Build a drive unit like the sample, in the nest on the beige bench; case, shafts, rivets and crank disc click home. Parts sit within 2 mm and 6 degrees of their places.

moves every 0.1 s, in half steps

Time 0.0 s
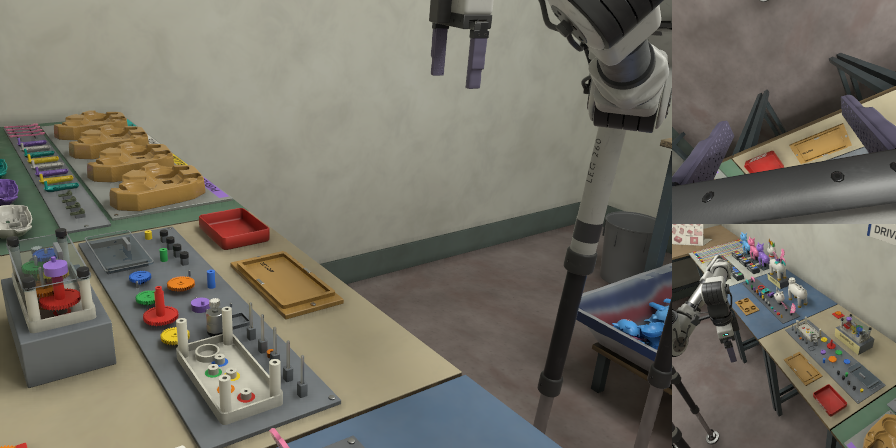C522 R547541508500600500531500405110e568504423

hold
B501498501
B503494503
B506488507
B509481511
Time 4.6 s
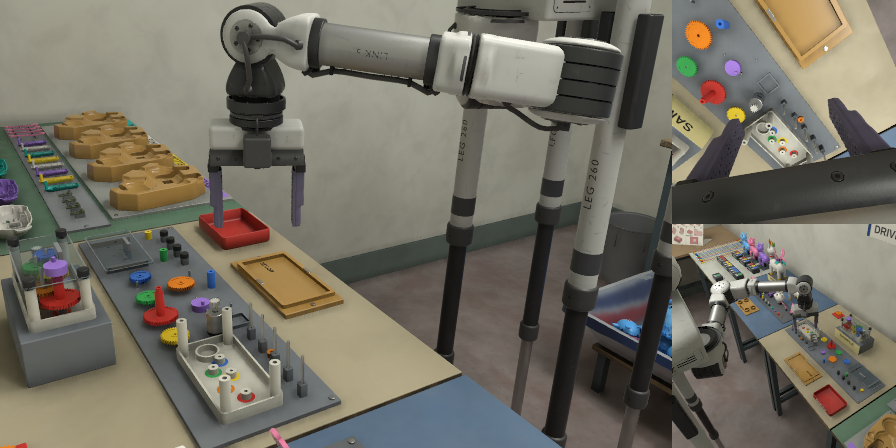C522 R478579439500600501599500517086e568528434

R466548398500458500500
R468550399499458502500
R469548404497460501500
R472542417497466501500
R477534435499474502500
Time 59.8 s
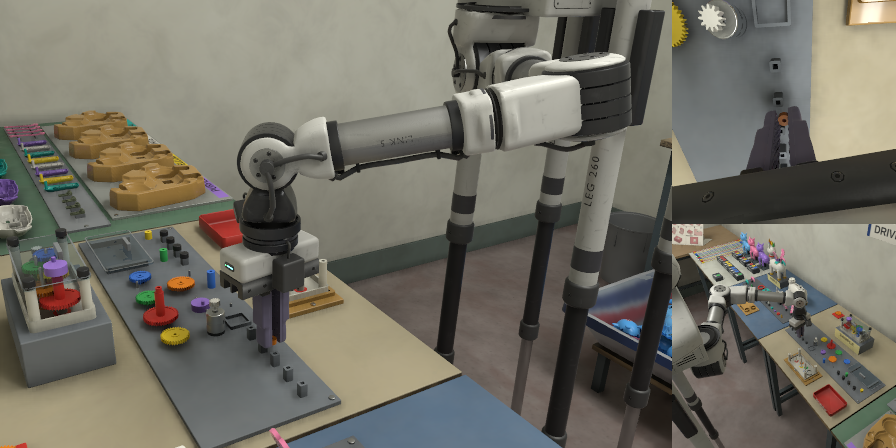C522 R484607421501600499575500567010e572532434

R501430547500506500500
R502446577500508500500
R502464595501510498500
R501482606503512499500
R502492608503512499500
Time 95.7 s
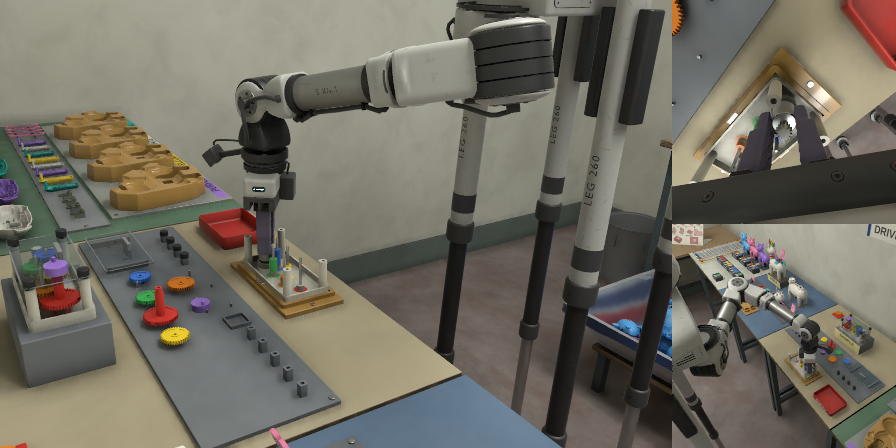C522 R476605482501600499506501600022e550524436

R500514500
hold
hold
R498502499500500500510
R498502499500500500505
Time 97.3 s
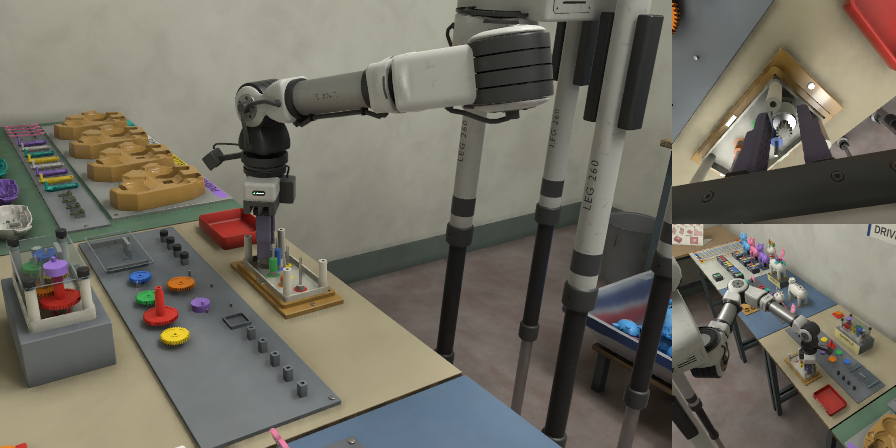C522 R476606482500600499506501600027e550526436

R500446500
R495430493
R471448463
R447480431
R432502412
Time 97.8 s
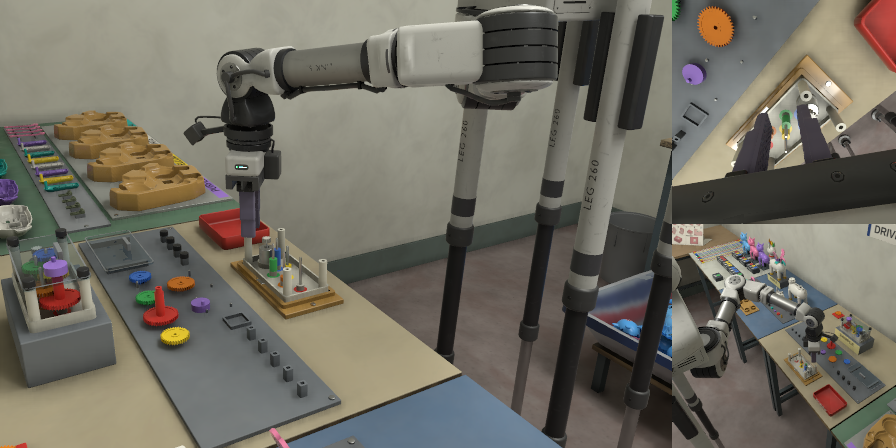C522 R469595473501600499505501600027e551521437

R429506409
R427504408
R429506409
R431508410500500500500
R435508414
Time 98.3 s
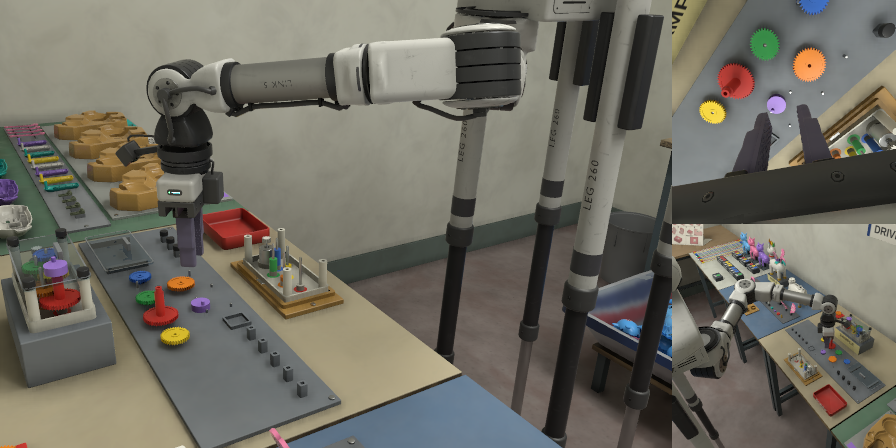C522 R453597450502600500505500600027e542526438

R446508429
R458510446
R472512466
R485514481
hold
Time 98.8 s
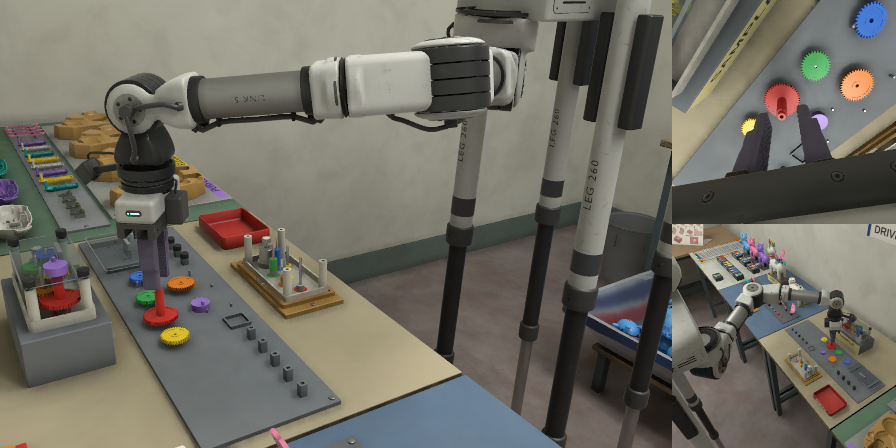C522 R445600440502600500506500600027e534530440

hold
R500500500
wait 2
R501504498500500500497
R502506496
R502512496
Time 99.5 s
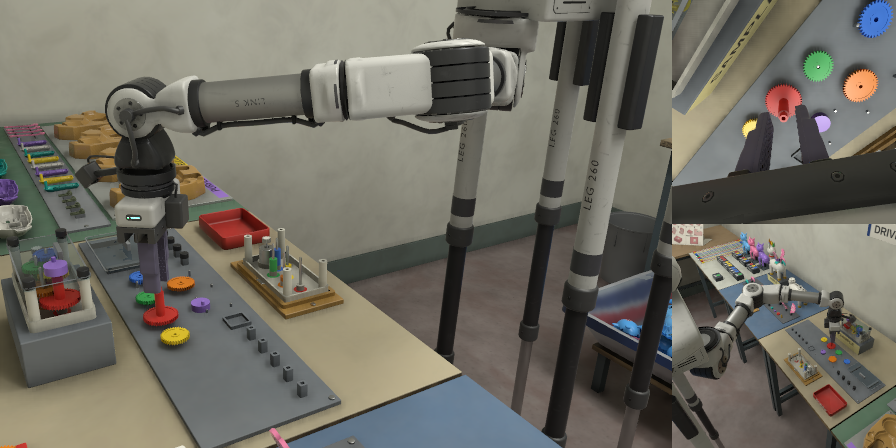C522 R445601439502600500506500600024e534530439

R501518498
R501526498
R500528500
R500522500
R500514500
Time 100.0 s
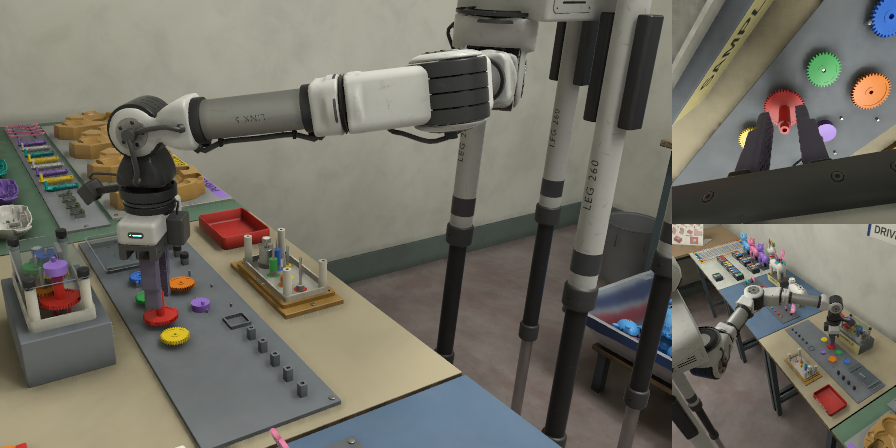C522 R445606439502600500506500600024e534533439

R500506500
hold
hold
R500500500500500500476
hold
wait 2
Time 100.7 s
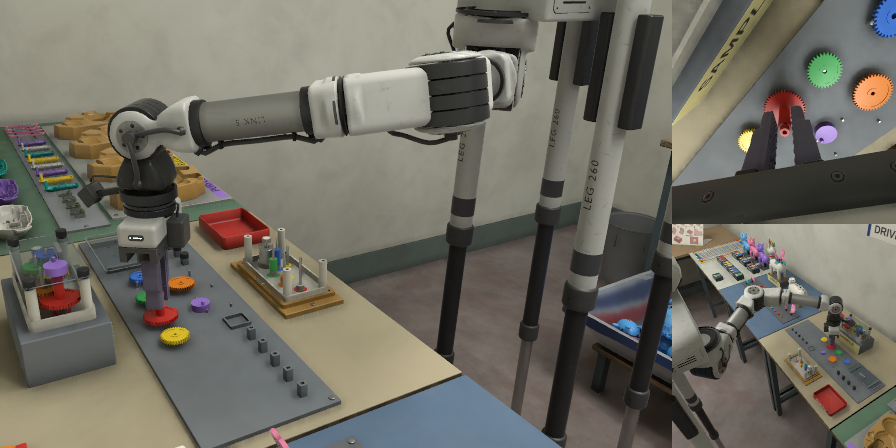C522 R445607439502600500506500600012e534533439

hold
hold
R500498500
R500488500
R502474501
R504450502
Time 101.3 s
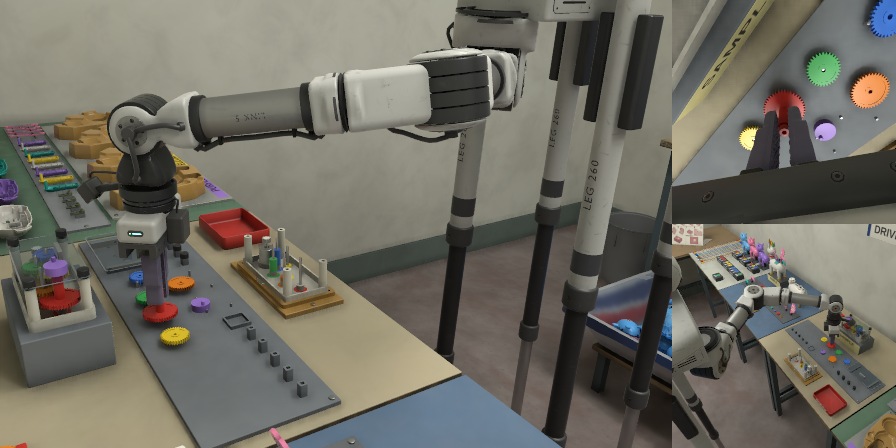C522 R445604439502600500506500600011e534532439

R513434506
R543440521
R575460537
R596476545
R600482550
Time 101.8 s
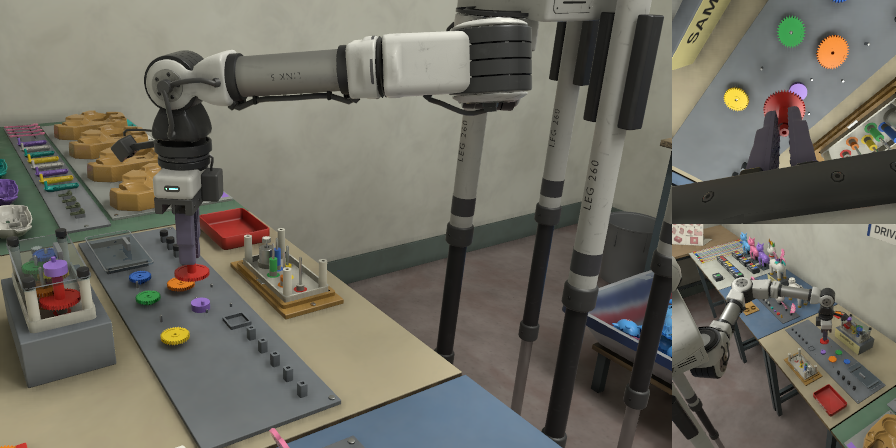C522 R458592445501600499506501600011e547523437

R602488551
R602488551
R597490548
R590494545e578490501
R575498537e566496502
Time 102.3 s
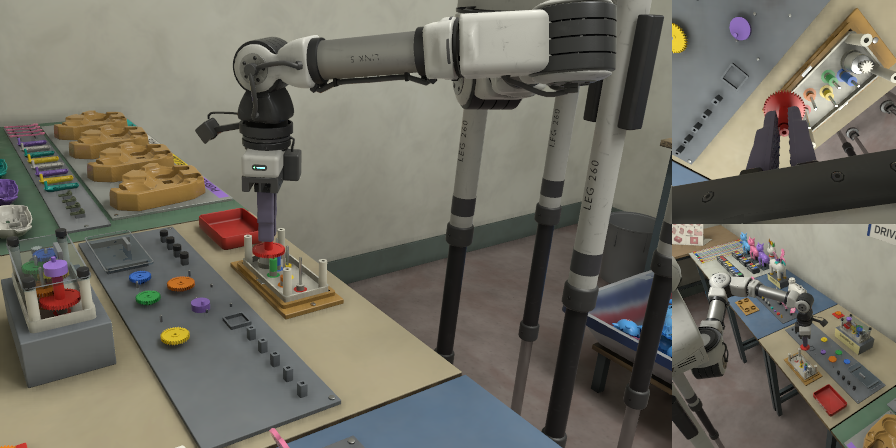C522 R481589458500600499506501600011e568518436

R561500530
R538506519
R520510510
R505510503
hold
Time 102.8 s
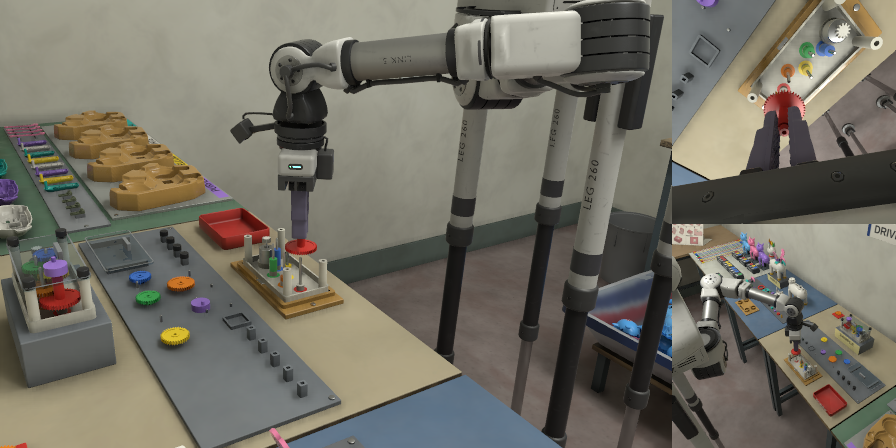C522 R490590462501600500506500600011e576518437

hold
hold
R500502500
R498506499
R498510499
R500514500
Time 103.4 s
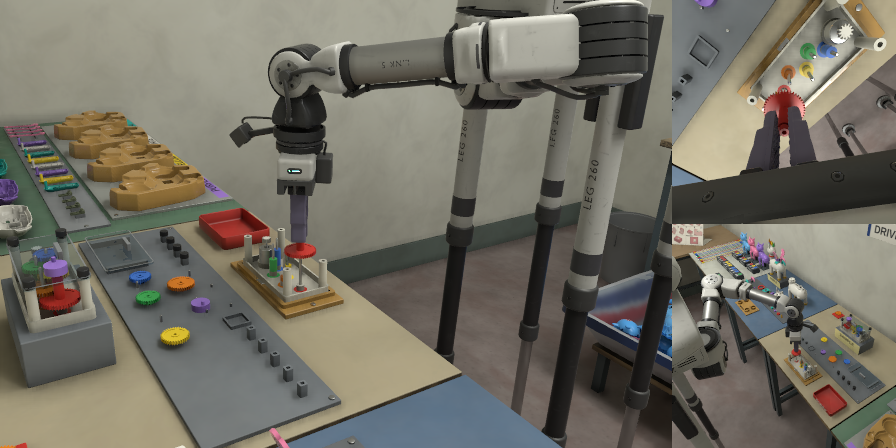C522 R490592462501600500506500600011e575519436

R500518500
R500526500
R500536500
R500544500
R500538500
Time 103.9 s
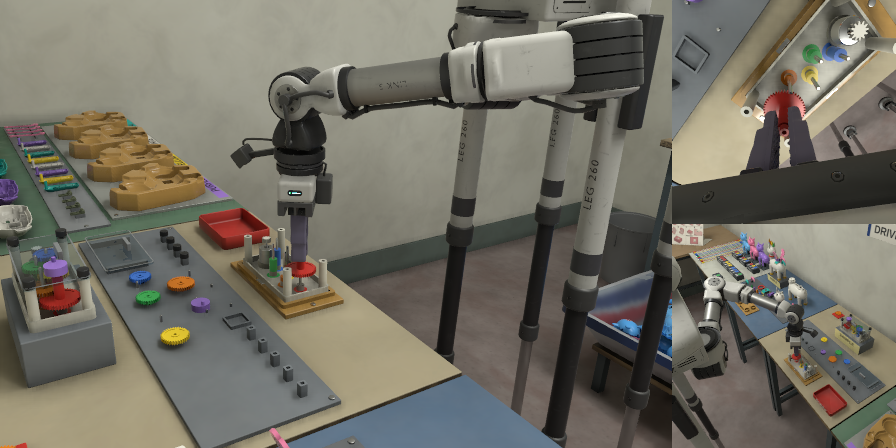C522 R490600462501600500506500600011e574522436

R499526502
R500514500
R500508500
R500504500
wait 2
R500502500500502500510
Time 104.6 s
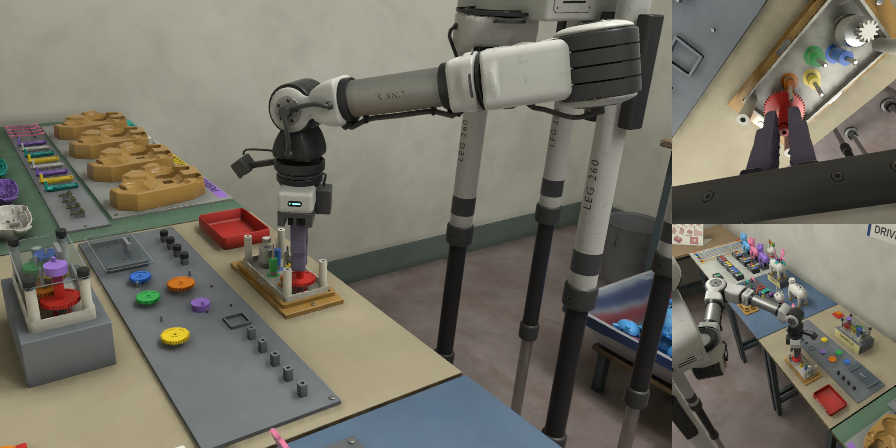C522 R490603462501600499506501600011e573524435

hold
R500502500500500500500
hold
hold
hold
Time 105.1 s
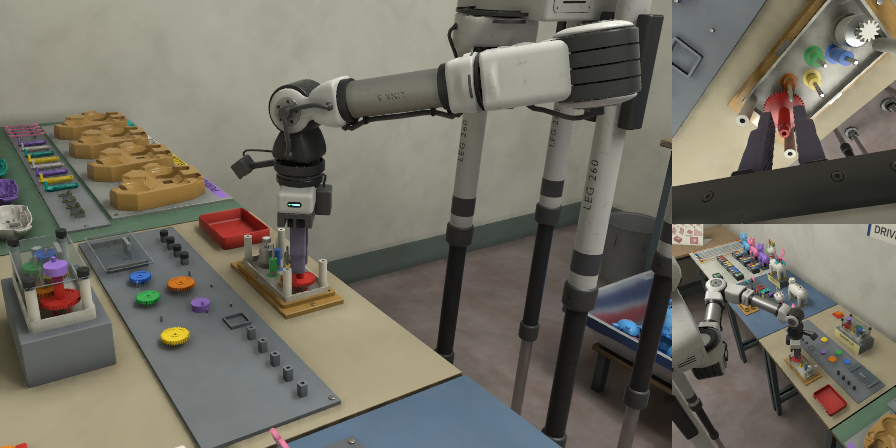C522 R490603462501600499506501600021e573524435

R500494500
R500484500
R498466499500502500500
R496442500
R473440500500514500500
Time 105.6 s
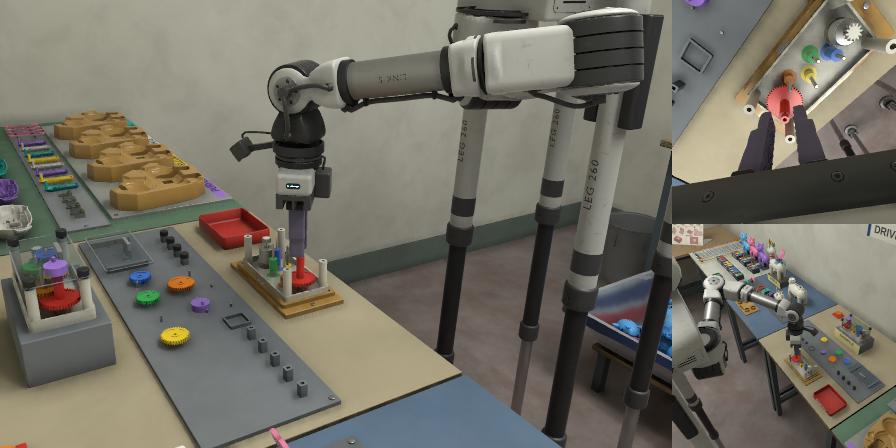C522 R489595462501600499507501600021e574521436

R436456502500532500500
R407488503500548500500
R398514503500552500500
R401534502500552500500
R401544502499552502500
